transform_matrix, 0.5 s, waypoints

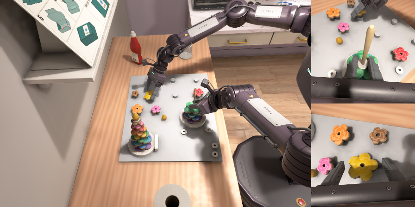R 746 -191 39, 42 45 -79, 43 -86 -26, 82. L 534 -51 114, 55 -45 -70, -64 -77 0, 22. Camera 626 551 856, 8 -63 -77, -100 -4 -7
right matrix: 0.796 0.434 0.422 0.746 0.231 -0.862 0.451 -0.191 0.559 -0.262 -0.786 0.039; gripper: 0.082
left matrix: 0.542 -0.639 0.546 0.534 -0.450 -0.769 -0.454 -0.051 0.710 0.000 -0.704 0.114; gripper: 0.022

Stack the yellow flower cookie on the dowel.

right matrix: 0.796 0.434 0.421 0.747 0.231 -0.862 0.451 -0.191 0.559 -0.262 -0.787 0.038
left matrix: 0.543 -0.640 0.545 0.534 -0.450 -0.769 -0.454 -0.051 0.709 0.001 -0.705 0.115; gripper: 0.018
